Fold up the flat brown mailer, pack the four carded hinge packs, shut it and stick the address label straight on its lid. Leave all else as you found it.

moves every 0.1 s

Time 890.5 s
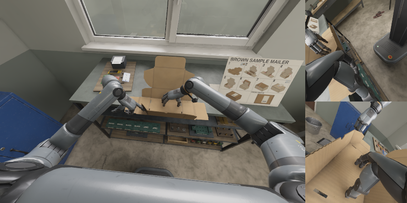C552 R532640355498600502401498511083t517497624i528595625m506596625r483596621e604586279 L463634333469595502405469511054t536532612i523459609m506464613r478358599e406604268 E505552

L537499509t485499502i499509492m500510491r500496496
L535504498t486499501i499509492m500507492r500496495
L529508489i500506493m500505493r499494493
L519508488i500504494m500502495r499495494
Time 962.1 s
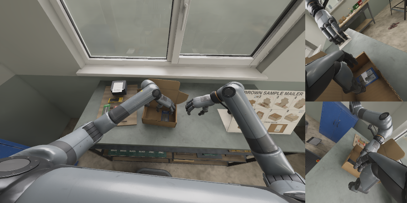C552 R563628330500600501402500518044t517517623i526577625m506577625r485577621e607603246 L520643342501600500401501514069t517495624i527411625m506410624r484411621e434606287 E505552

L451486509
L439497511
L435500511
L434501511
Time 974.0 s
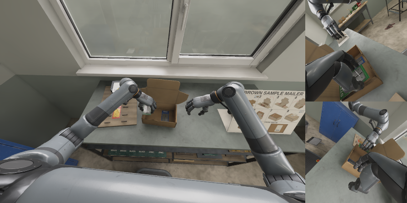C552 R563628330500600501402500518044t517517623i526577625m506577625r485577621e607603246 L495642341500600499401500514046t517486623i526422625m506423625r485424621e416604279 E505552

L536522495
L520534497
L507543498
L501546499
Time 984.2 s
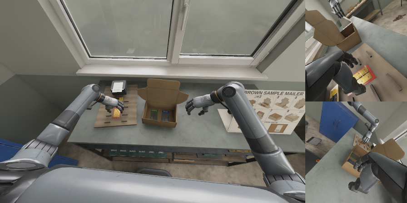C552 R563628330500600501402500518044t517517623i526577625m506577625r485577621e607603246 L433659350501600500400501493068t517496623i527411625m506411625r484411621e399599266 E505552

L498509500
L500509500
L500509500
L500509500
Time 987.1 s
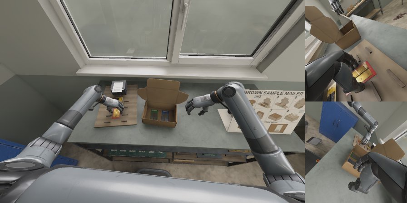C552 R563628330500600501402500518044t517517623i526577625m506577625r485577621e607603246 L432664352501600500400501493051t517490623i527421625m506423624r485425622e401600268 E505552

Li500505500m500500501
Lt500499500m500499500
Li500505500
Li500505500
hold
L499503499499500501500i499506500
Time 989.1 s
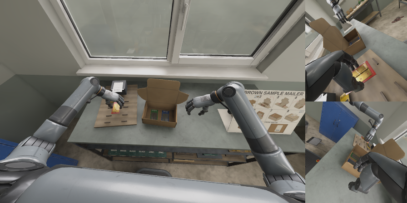C552 R563627330500600501402500518044t517517623i526577625m506577625r485577621e607603246 L439645351500600500400500498047t516487623i526424625m506424624r485424621e398597269 E505552

L558488495499512499500
L561490494499512499500
L544493496500509500500
L518497498
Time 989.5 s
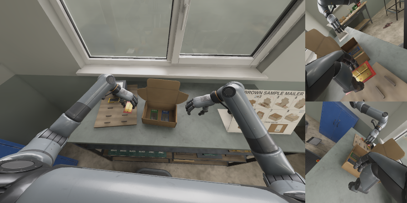C552 R563628330500600501402500518044t517517623i526577625m506577625r485577621e607603246 L462641349500600499401500514047t516487623i526424625m506424624r485424621e405599276 E505552

hold
hold
L499500500t503478497r500503500
hold
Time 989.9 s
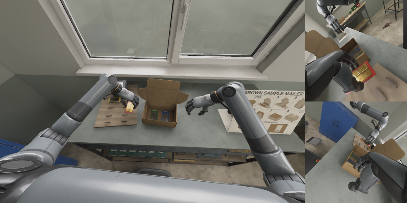C552 R563627330500600501402500518044t517517623i526577625m506577625r485577621e607603246 L463640349500600500401500515047t516487624i526424625m506424624r485424621e406599276 E505552

hold
L501500500
hold
L500500500
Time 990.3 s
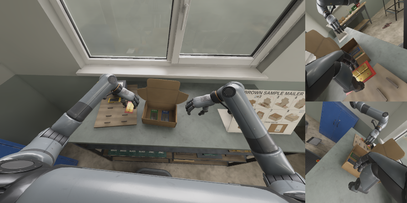C552 R563628330500600501402500518044t517517623i526577625m506577625r485577621e607603246 L463641349500600499401500515047t517487624i526424625m506424624r485425621e405599276 E505552

hold
hold
L528499498
L555499496
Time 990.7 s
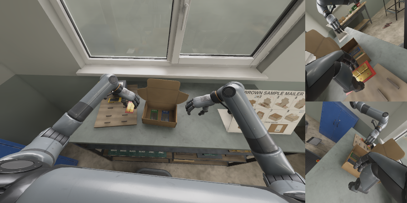C552 R563627330500600501402500518044t517517623i526577625m506577625r485577621e607603246 L467641349501600499401501514047t517487624i526424625m506424624r485425621e407599277 E505552

L567499494
L568499493
L567500491
L565502490
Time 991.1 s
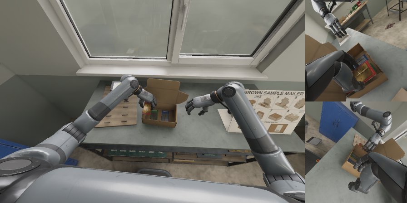C552 R563628330500600501402500518044t517517623i526577625m506577625r485577621e607603246 L496641347500600499401500514047t517487624i526424625m506424624r485425621e420603284 E505552

L563503490
L559506491
L547515493i499513498m500507499r500503499
L532527495
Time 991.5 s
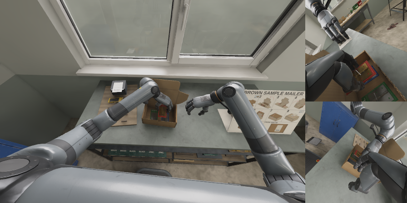C552 R563628330500600501402500518044t517517623i526577625m506577625r485577621e607603246 L521644343500600499401500515047t517487624i526424625m506424624r485425621e435604289 E505552

L515539497
L503546499
L498538500
L498524500
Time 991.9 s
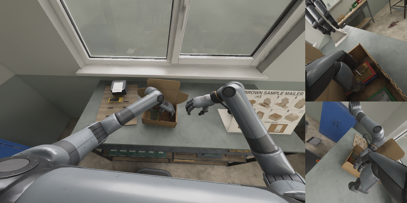C552 R563628330500600501402500518044t517517623i526577625m506577625r485577621e607603246 L525661343500600499401500514047t517487624i526424625m506424625r485426621e440607287 E505552

L500511499
Lt501477496
hold
hold
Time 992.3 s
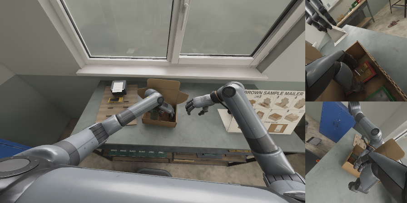C552 R563628330500600501402500518044t517517623i526577625m506577625r485577621e607603246 L525663343501600499401501514047t517487624i526424625m506424625r485426620e440607287 E505552

L499501500t501482498i499510499m500505499r500501500
L499500500t500494500i500503500m500502500
L499499500t500501500i500499500m500499500r500499500
L499495500t500501500i500499500m500499500r500499500
L498476500t500501500i500498500m500498500r500498500
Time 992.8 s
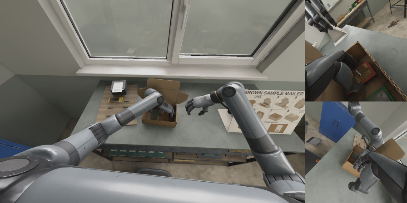C552 R563628330500600501402500518044t517517623i526577625m506577625r485577621e607603246 L525661343500600499401500514050t517490624i526423625m506423625r485425620e440607287 E505552

L497455500t500502500i500498500m500498500r500497500
L491449501t500505500i501493500m500493500r499492500
L482456503t500504500i501493500m500492500r499491500
L464473506t500502500
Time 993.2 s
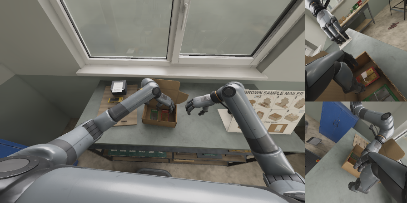C552 R563628330500600501402500518044t517517623i526577625m506577625r485577621e607603246 L519642344501600500401501514061t517493624i527416625m506416625r484417620e434604289 E505552

L447490507t500499500
L438499508
L435501509
L435501509r500499501e469496484
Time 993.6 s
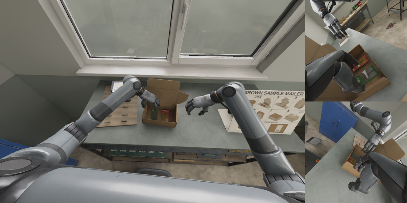C552 R563628330500600501402500518044t517517623i526577625m506577625r485577621e607603246 L493641347501600500401501514061t517492624i527415625m506414625r484415620e419603284 E505552

L435501509500497500500
L436500509499489500500
L436498509499481501500
L437497509500475501500
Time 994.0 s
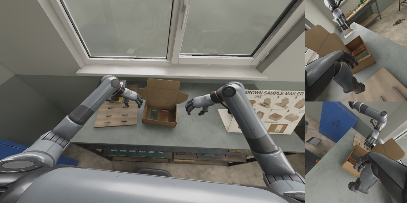C552 R563628330500600501402500518044t517517623i526577625m506577625r485577621e607603246 L465640350501600500400501494061t517492624i527415625m506414625r484414621e406601274 E505552

L438497509500472500500
L442498510500470500500
L448500513499469500500
L456501516499467500500
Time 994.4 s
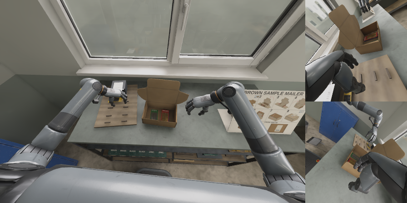C552 R563627330500600501402500518044t517517623i526577625m506577625r485577621e607603246 L443640354501600499410501456061t517492624i527415625m506414625r484414621e398599262 E505552

L462503519499466500500
L467504520500466499500e505508490
L469505520500466499500e508511493
L469505520500466499500e509510496
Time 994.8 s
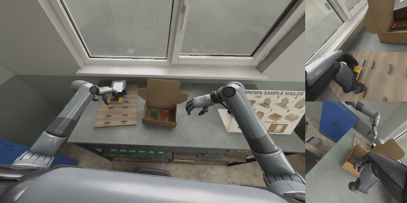C552 R563628330500600501402500518044t517517623i526577625m506577625r485577621e607603246 L427641362503600499443501418061t517492624i527415625m506414625r484414621e399602257 E505552

L470505520499466499500e511510500
L470505521499466500500
L472507521499467500500
L478514520499473500500
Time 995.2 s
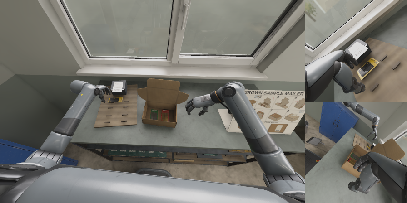C552 R563627330500600501402500518044t517517623i526577625m506577625r485577621e607603246 L413644372506600499495499400061t517492624i527415625m506414625r484414621e404606259 E505552

L486522520497481500500
L494531521496490501500
L500535520495496501500
L503525512
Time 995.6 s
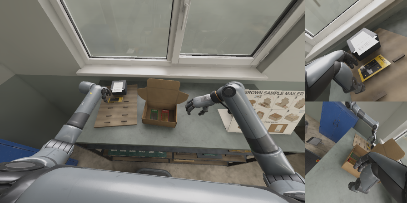C552 R563627330500600501402500518044t517517623i526577625m506577625r485577621e607603246 L410656379507600493509493401061t517492624i527415625m506414625r484414621e410607269 E505552

hold
hold
hold
L501500500
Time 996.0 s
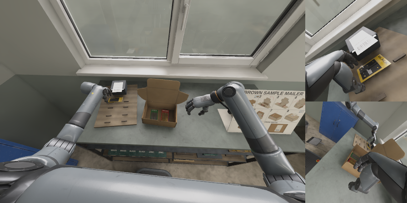C552 R563627330500600501402500518044t517517623i526577625m506577625r485577621e607603246 L410658380506600493509492401061t517492624i527415625m506414625r484414621e411607270 E505552

hold
L502503502
L503507502500500501500
L504509502
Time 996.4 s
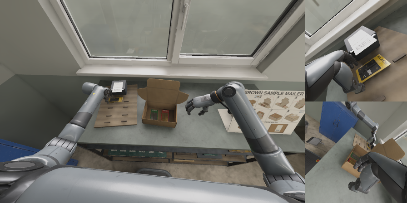C552 R563627330500600501402500518044t517517623i526577625m506577625r485577621e607603246 L411660380505600493509492401061t517492624i527415625m506414625r484414621e412607270 E505552

L505510502500500501500
L506508502
L508507501
L507504501
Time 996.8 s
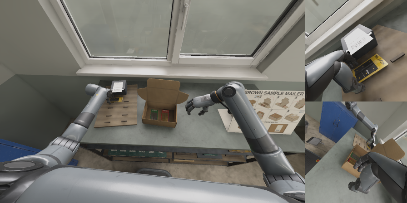C552 R563627330500600501402500518044t517517623i526577625m506577625r485577621e607603246 L413663381505600493509492401061t517492624i527415625m506414625r484414621e414607271 E505552

hold
hold
hold
L503501501t500498500i500501500m500503500r500502500
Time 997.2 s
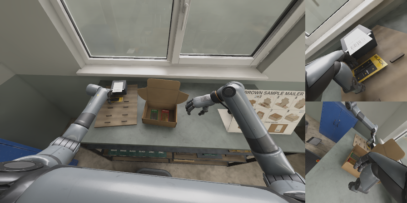C552 R563627330500600501402500518044t517517623i526577625m506577625r485577621e607603246 L414663381505600493509493401061t517492624i527416625m506414625r484414621e414608271 E505552

R501500500 Lt500496500i500503500m500505500r500505500
Li500503500
Lt500496500i500504500m500505500r500505500
R500500501 L500501500t500496500i500505500m500505500r500505500
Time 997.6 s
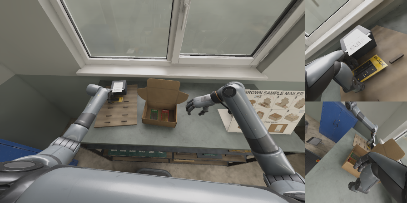C552 R563627330500600501402500518044t517517623i526577625m506577625r485577621e607603246 L414663381505600494509493401053t517489624i527420625m506419625r484419621e414608271 E505552

Li500500499m500505500r500505500
Lt500501500m500505500r500505500
Lt500495499i500503499m500501499r500504500
Lt501486498i499509499m500504499
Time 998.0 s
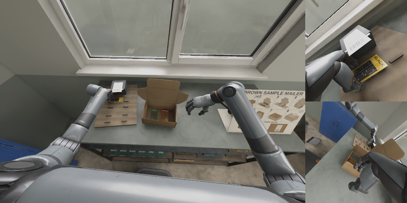C552 R563627330500600501402500518044t517517623i526577625m506577625r485577621e607603246 L414663381505600494509493401051t517488624i527421624m506420624r485425621e414608271 E505552

Lt501476496i499513498m500506498
Lt502476496i499514498m500507499
Lt502476496i499515498m500508499r500502500
Li499515498m500509499
hold
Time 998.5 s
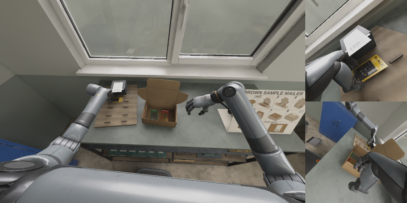C552 R563627330500600501402500518044t517517623i526577625m506577625r485577621e607603246 L414663381505600493509493401047t516485623i526422625m506421624r485427621e414608272 E505552

hold
L498495493
L496487486
L496477480
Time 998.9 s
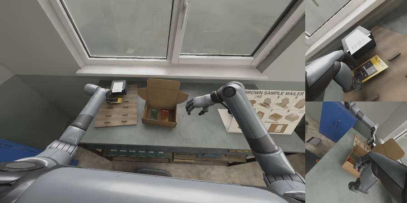C552 R563627330500600500402500518044t517517623i526577625m506577625r485577621e607603245 L413661378505600493509492401047t516485623i526422625m506422624r485428621e412608268 E505552

L500469476501500501500
L506462473504502502500
L513461474505507503500
R500500500 L518472480504517502500
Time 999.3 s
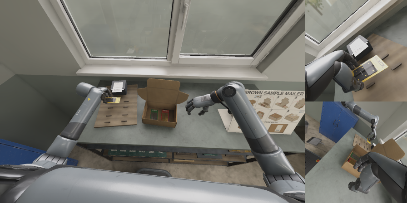C552 R563627330500600501402500518044t517517623i526577625m506577625r485577621e607603246 L416646368501600498505498400047t516485623i526423625m506422624r485428621e407609257 E505552

L522486487501526501500
L524494492500532500500
L525496494500534499500
L525496494500534499500
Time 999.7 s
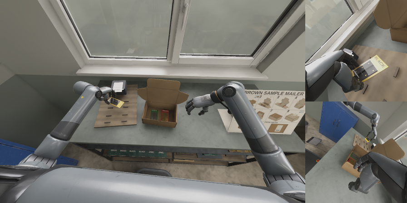C552 R563627330500600501402500518044t517517623i526577625m506577625r485577621e607603246 L427642363500600500457500410047t516485623i526423625m506422624r485428621e401605255 E505552

L526496493500534499500
L526496493500535500500t504476496
L527496494500535500500
L529497494500534499500
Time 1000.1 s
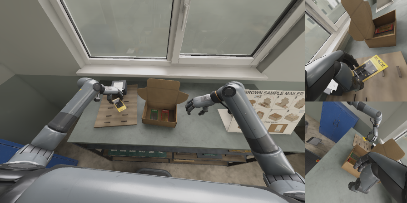C552 R563627330500600501402500518044t517517623i526577625m506577625r485577621e607603246 L438640360500600500418500442047t517485624i526422625m506422624r485428621e398599262 E505552

L533498494501534500500
L538498493502534500500
L542498492503534500500
L544499492503534500500
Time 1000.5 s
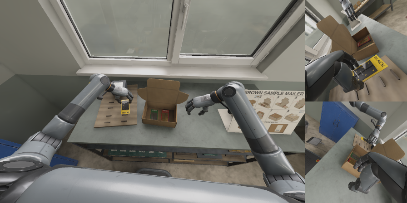C552 R563627330500600501402500518044t517517623i526577625m506577625r485577621e607603246 L455640357500600504401500490047t517485624i526422625m506422624r485428621e401597272 E505552

L542499493503531500500
L527499496502520500500
hold
hold
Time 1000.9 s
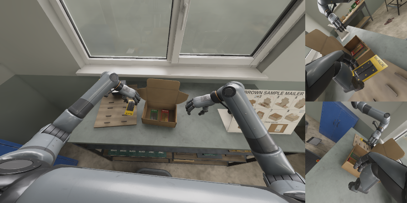C552 R563628330500600500402500518044t517517623i526577625m506577625r485577621e607603246 L464640356501600506401500514047t517485624i526422625m506422624r485428621e406597279 E505552

hold
hold
L500500500
L500500500
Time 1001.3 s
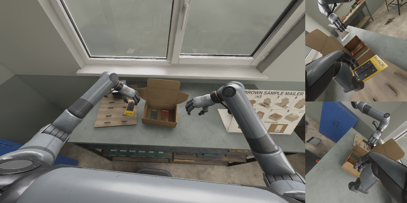C552 R563627330500600501402500518044t517517623i526577625m506577625r485577621e607603246 L464640356501600506401501514047t517485624i526422625m506422624r485428621e406597279 E505552

hold
hold
R503496509492512506500 L526499497
R507493519485524513500 L553499495
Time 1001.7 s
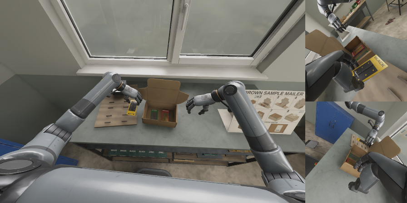C552 R564626333494600493405496530044t517517623i526577625m506577625r485577621e607603247 L472639356502600506401501514047t517485624i526422625m506422624r485428621e408597281 E505552

R510493524482528516500 L567500495
R511495523481528516500 L566502496501500500500
R509494522481528516500 L560507495
R507492521482529516500 L550513495502500500500
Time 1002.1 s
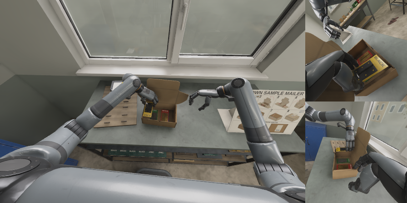C552 R566623342463589474427490568044t517517623i526577625m506577625r485577621e603604252 L498642354501600507401500514047t517485624i526422625m506422624r485428621e419601286 E505552

R507492520482529515500 L533524496
R507494518481528515500 L517535498
R507495514480527515500 L506541499500500499500
R505495510479526515500 L501538500
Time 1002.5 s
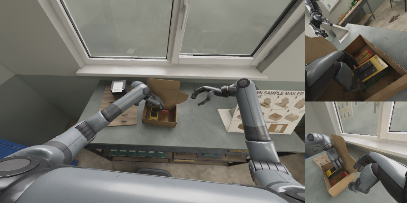C552 R568620349434569471462502593044t517517623i526577625m506577625r485577621e600606254 L505656353501600507401500514047t517485624i526422625m506422624r485428621e427604286 E505552

R503496505477524516500 L499528500500500500500
R502497501476523516500 L500517499499500500500
R502497498476523516500 L500508499t502477496
R501497497476523517500
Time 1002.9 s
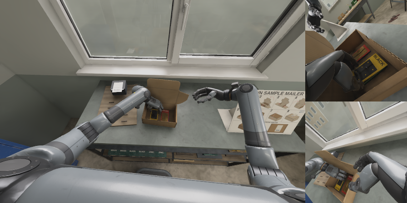C552 R569617350411541479491531595044t517517623i526577625m506577625r485577621e599608250 L505663353502600506401501514047t517485624i526422625m506422625r485428621e430605286 E505552

R500497497475522517500
R500497496475522517500
R500496496475522517500 L499500500
R499496496475522517500
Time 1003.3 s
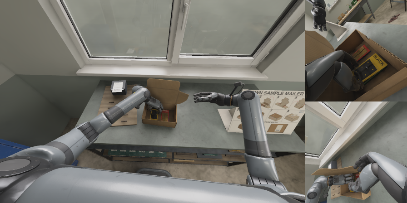C552 R568615349401512500508564576044t517517623i526577625m506577625r485577621e596612242 L505663353502600506401501514047t517485624i526422625m506422625r485428621e430605286 E505552

R499496496475522517500e489508484
R498496496475521516500e489507486
R496496498473517515500
R494496502471513515500
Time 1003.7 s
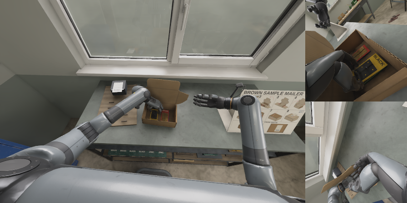C552 R567613349404495527507590543044t517517623i526577625m506577625r485577621e592615237 L505663353502600506401501514047t517485624i526422625m506422625r485428621e430605286 E505552

R492497506468508514500
R490498509466503513500
R488498510466499513500
R488498511466498513500
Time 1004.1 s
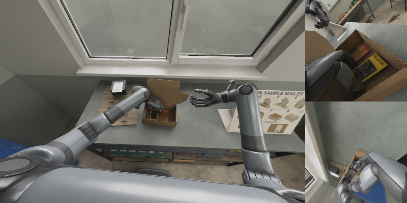C552 R563612353406492534489599494044t517517623i526577625m506577625r485577621e595612247 L505663353502600506401501514047t517485624i526422625m506422625r485428621e430605286 E505552

R488498511465497512500
R487498511465497512500e510479537
R487498511465497513500e520470533
R489499510468497512500e520468529
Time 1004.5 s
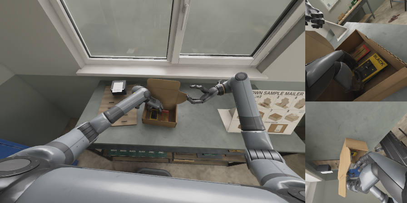C552 R558611357406492534475583450044t517517623i526577625m506577625r485577621e599603263 L505663353502600506401501514047t517485624i526422625m506422625r485428621e430605286 E505552

R495499506480499507500e512479518
hold
R500499499499500500500
hold
